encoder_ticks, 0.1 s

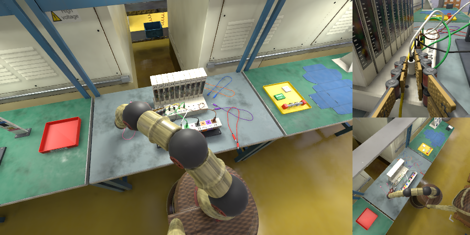R joints -38 51 40 57 -65 93 -29, 614 140 92, 25 -95 -17, -97 -25 0, 13. Torso joints 246. Base. Camera 40 180 922, 50 -12 -85, -23 -97 0
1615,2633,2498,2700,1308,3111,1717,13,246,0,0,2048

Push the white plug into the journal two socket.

1617,2641,2498,2695,1312,3098,1720,7,245,0,0,2048
